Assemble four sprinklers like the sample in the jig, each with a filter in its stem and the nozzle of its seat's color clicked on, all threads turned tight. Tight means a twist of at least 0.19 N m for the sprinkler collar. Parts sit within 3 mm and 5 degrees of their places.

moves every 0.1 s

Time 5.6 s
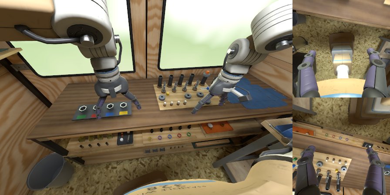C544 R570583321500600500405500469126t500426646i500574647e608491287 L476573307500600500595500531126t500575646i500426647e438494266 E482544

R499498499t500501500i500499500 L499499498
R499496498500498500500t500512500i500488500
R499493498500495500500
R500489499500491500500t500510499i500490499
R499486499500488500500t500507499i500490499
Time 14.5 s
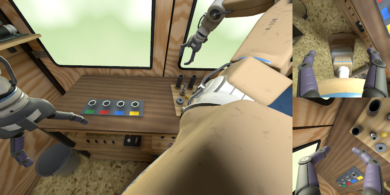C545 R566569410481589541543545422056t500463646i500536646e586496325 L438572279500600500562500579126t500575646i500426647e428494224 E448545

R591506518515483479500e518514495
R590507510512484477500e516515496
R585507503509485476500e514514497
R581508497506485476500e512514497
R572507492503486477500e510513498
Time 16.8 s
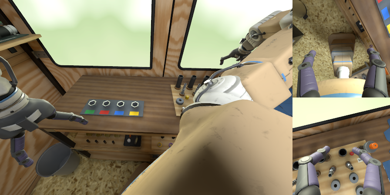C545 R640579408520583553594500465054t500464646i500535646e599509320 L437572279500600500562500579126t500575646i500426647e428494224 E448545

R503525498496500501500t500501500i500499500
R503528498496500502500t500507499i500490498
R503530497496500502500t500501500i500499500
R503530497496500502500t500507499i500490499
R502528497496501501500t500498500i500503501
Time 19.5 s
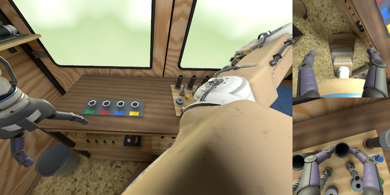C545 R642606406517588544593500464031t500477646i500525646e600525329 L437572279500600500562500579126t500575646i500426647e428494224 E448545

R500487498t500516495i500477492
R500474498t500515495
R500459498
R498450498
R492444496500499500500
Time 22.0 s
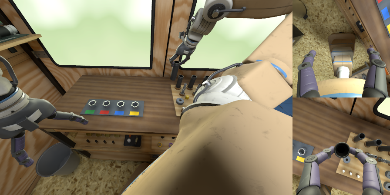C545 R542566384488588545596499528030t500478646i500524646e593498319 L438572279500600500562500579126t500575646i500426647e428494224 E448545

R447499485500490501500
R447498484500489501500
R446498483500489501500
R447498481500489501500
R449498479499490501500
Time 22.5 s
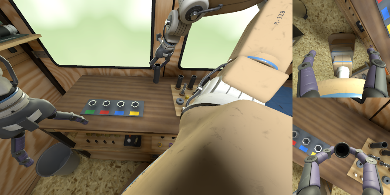C545 R514567376480588542589499545030t500478646i500524646e577491328 L438572279500600500562500579126t500575646i500426647e428494224 E448545

R451498477499490501500e466489510
R451499474500490501500e466494512
R454507473500490501500e467501516
R457517473500491501500e465507521
R466531478500492501500e465513524
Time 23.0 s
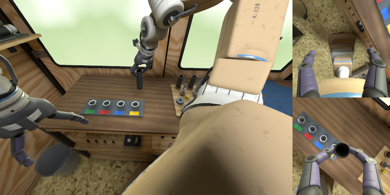C545 R490570364473589538581499559030t500478646i500524646e559488334 L438572279500600500562500579126t500575646i500426647e429494224 E448545

R477542484500494501500e468520527
R487547490e473526527
R494547494e477527524
R499539497500499501500e483522517
R501527498e489516511
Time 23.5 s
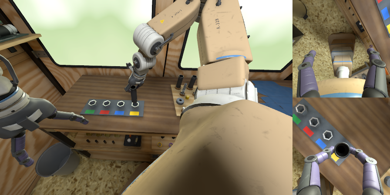C545 R482593359471589536577500564030t500478646i500524646e544499346 L438572279500600500562500579126t500575646i500426647e429494224 E448545

R502512499
R501503499
hold
hold
R499505501501500498500
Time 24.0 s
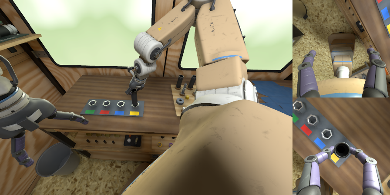C545 R482597359470588536577500564030t500478646i500524646e543501347 L438572279500600500562500579126t500575646i500426647e429494224 E448545

R498512503501500497500e487511506
R498514502e490517509
R500513500e495516508
R501513498e495513506
R501512498
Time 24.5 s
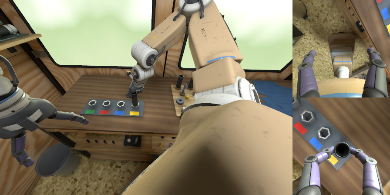C545 R482605360473589537577497564030t500478646i500524646e539507350 L438572279500600500562500579126t500575646i500426647e429494224 E448545

R500507499501500500500
hold
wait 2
R500499499t500511496i500482494
Rt500504499i500494499
R500498499t500499500i500501500
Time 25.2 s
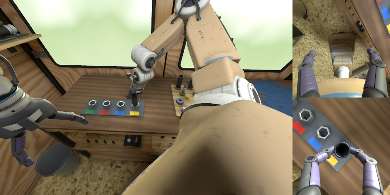C545 R482606360473589537577497564031t500477646i500525646e538508351 L438572279500600500562500579126t500575646i500426647e429494224 E448545

R500496499t500497500i500503500
R500487499t500495500i500505500
R502478499t500492500i500506500
R513470503500503500500t500494500i500503500
R526469509499507500500t500497500
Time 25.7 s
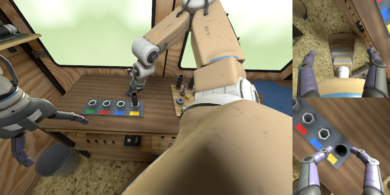C545 R484599361473589538578497563045t500469646i500531646e543504349 L438572279500600500562500579126t500575646i500426647e429494224 E448545

R538479515499510500500
R547490519499512499500
R551496519500513499500e547520499
R554497517500514499500e548523496
R555498514500514499500e545517489
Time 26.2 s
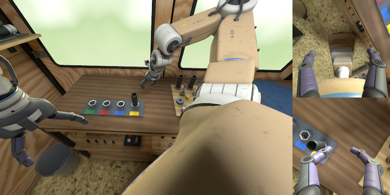C545 R507594370481589541589499546045t500469646i500531646e569510347 L438572279500600500562500579126t500575646i500426647e428494224 E448545

R555498513499515498500e541512485
R554497511499514498500e536503479
R555497510500514499500e533494473
R557497509500515499500e530487469
R557498508499515499500e526488469
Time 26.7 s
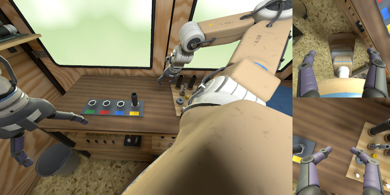C545 R535593377491590543597499523045t500469646i500531646e589511334 L438572279500600500562500579126t500575646i500426647e428494224 E448545

R557498507499514499500e525493469
R557497506499514499500
R555497504499514500500
R554497504500514500500
R556497504500514500500
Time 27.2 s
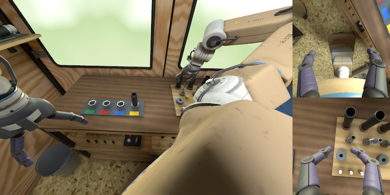C545 R564593380502591542600499498045t500469646i500531646e600507318 L438572279500600500562500579126t500575646i500426647e428494224 E448545

R556497504499513500500
R555497503499513500500
R554497502500513499500
R554497502500514499500
R555497502499514500500
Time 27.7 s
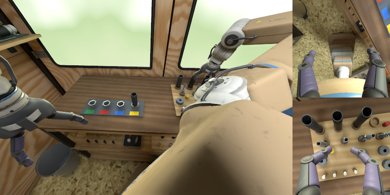C545 R593592383511592539597499474045t500469646i500531646e604506309 L438572279500600500562500579126t500575646i500426647e428494224 E448545

R556497503499514500500
R556497503500514500500
R556497503500514500500e503508505
R555497503500513500500
R555497503500513500500
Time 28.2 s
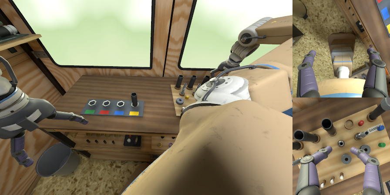C545 R622592385518592534587500451045t500469646i500531646e605509309 L438572279500600500562500579126t500575646i500426647e428494224 E448545

R554499503500513499500
R551504503500513499500
R544512502500511500500
R528518501500507500500
R511519500500503499500
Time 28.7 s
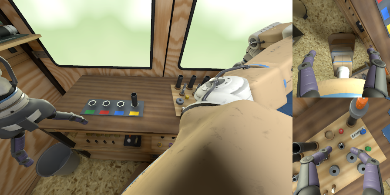C545 R646597386523593529576501435045t500469646i500531646e604516318 L437572279500600500562500579126t500575646i500426647e427494224 E448545

R501512499
R499503499
hold
hold
R499507499t500505500i500495500
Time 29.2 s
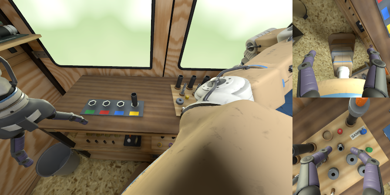C545 R646600386524593528576500435045t500469646i500531646e604518319 L437572279500600500562500579126t500575646i500426647e428494224 E448545

R499514499i500490500
R499516500t500505500i500496500
R500513499t500505500i500496500
R500507498t500505500i500497500
R499501499t500503499i500494499
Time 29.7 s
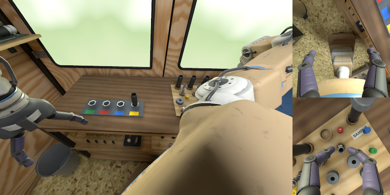C545 R646607387524593528576500435030t500477646i500524646e605522320 L437572279500600500562500579126t500575646i500426647e428494224 E448545

Rt500502500i500497500
Rt500505499i500493498
Rt500503501i500497501
Rt500504501i500497501
Rt500503501i500498501
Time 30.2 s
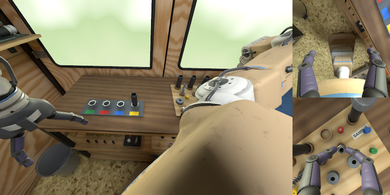C545 R646607387525593528576500435019t500482646i500517646e605522320 L437572279500600500562500579126t500575646i500426647e428494224 E448545

Rt500505500i500496500
Rt500506500i500495500
Rt500503500i500498500
Rt500504498i500493497
Rt500508496i500486494
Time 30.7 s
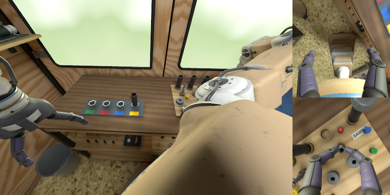C545 R646607387525593528576500435013t500486647i500515647e605522320 L437572279500600500562500579126t500575646i500426647e428494224 E448545

R500497498t500512494i500482492
R500487498
R500475498t500512495i500483493
R498461498
R495451497
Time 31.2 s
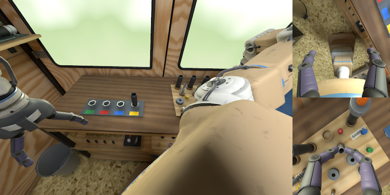C545 R646598387525593529576500435011t500487646i500514646e603516318 L437572279500600500562500579126t500575646i500426647e427494224 E448545

R487449497500497500500
R478450496500494500500
R466459495500492500500
R457468494500490500500e495479483
R451477494500488501500
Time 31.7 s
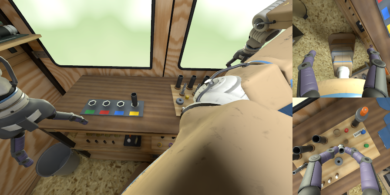C545 R632576385523592531582499443011t500487646i500514646e600501311 L437572279500600500562500579126t500575646i500426647e428494224 E448545

R448484494500487501500
R446490493500487501500
R445494493499487501500e503501493
R444497494499486501500e509512498
R444499494500486501500e507511502
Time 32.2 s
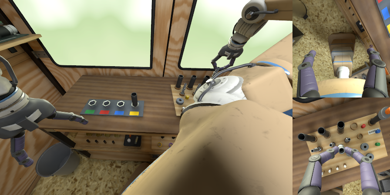C545 R604571383515592535593499464011t500487646i500514646e600499304 L438572279500600500562500579126t500575646i500426647e428494224 E448545

R445500494500486501500e501504505
R445500493499486501500
R445499494499487501500
R445499494500487501500
R444500494500486501500
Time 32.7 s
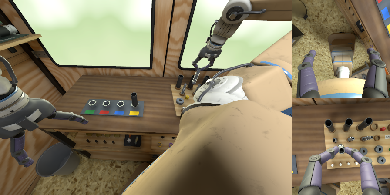C545 R576571380507592538599498487011t500487646i500514646e599498308 L438572279500600500562500579126t500575646i500426647e428494224 E448545

R445500493499486501500
R445499493499486501500
R446499493500487501500
R446499492500487501500
R445499491500486501500
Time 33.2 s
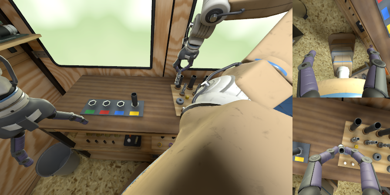C545 R547572377498592538599498511011t500487646i500514646e590495319 L438572279500600500562500579126t500575646i500426647e428494224 E448545

R446499490500486501500
R447499489500487501500
R447499488499487501500
R445498487499486501500
R446498486500486501500
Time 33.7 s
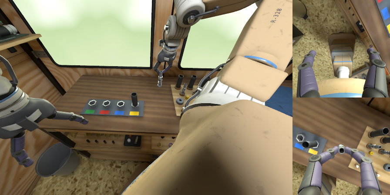C545 R519572372489593536594498534011t500487646i500514646e575490328 L438572279500600500562500579126t500575646i500426647e428494224 E448545

R446498485500486501500e465495515
R448498484500487501500e467501518
R448498484500487502500e467506520
R449498483500487502500e466505517
R453500484500488501500e466507515
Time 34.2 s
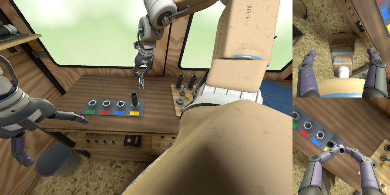C545 R491572364480593532583499555011t500487646i500514646e556489336 L438572279500600500562500579126t500575646i500426647e429494224 E448545

R466504488500491501500e474511514
R480509493500494501500e484513514
R492506496e493510510
hold
hold
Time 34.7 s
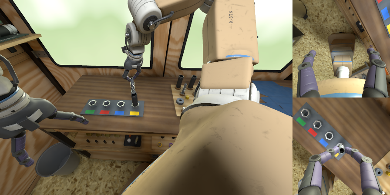C545 R481575361477593530578499563011t500487646i500514646e549493341 L438572279500600500562500579126t500575646i500426647e429494224 E448545

hold
R500504497500500498500
R499510497500500496500
R499513497
R500515498
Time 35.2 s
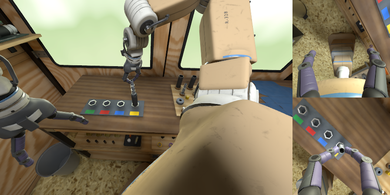C545 R481579361480593530578496563011t500487646i500514646e545493341 L438572279500600500562500579126t500575646i500426647e429494224 E448545

R501522498
R501531498
R501536498e488521514
R500535498e490527517
R501528498e492523514
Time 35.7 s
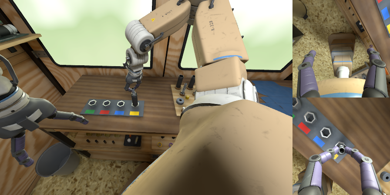C545 R481595360481594530578496563011t500487646i500514646e540501347 L438572279500600500562500579126t500575646i500426647e429494224 E448545

R501517499e495514508
R500507498
R500501498
hold
hold
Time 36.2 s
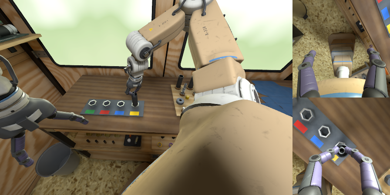C545 R481600360480593530578496563011t500487646i500514646e539505349 L438572279500600500562500579126t500575646i500426647e429494224 E448545

hold
hold
hold
R501499498i500482492
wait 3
Rt500506498i500491497
R501498499t500501500i500499500
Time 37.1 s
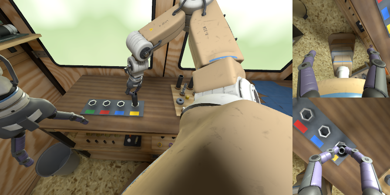C545 R481600360480593530578497563011t500486646i500514646e539505349 L438572279500600500562500579126t500575646i500426647e429494224 E448545

Rt500498500i500502500
Rt500496500i500504500
Rt500489500i500510500
Rt500475499i500525499
Rt500471499i500536498
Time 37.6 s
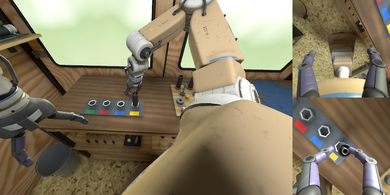C545 R481600360480593530578497563044t500468646i500528646e539505349 L438572279500600500562500579126t500575646i500426647e429494224 E448545

Rt500480500i500534497
R500498499t500492500i500518499
Ri500499501
Ri500492502
R500497498i500492501
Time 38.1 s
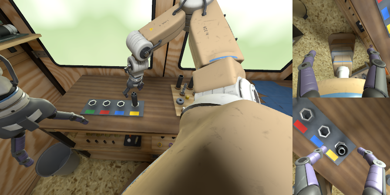C545 R481600360480593530578496563077t500455646i500548646e539505349 L438572279500600500562500579126t500575646i500426647e429494224 E448545

R500492498
R501482499i500498500
R511476500499502499500
R528476501498507498500
R543482503497511498500
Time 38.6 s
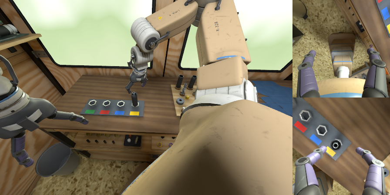C545 R489591361483594529581496558074t500455646i500545646e546501347 L438572279500600500562500579126t500575646i500426647e429494224 E448545

R552489504496512498500
R555494504496513498500e546508495
R557497503496514497500e544504490
R556497501496514497500e541500484
R555496499496513497500e540499480
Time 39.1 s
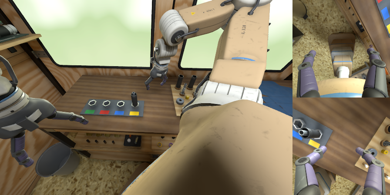C545 R517589363492597525592498538074t500455646i500545646e571504343 L438572279500600500562500579126t500575646i500426647e428494224 E448545

R557496498496513498500e539496474
R557496497495514498500e536490468
R558496496495514498500e533492466
R557496494496514498500e531497466
R556496492496513499500e528498465
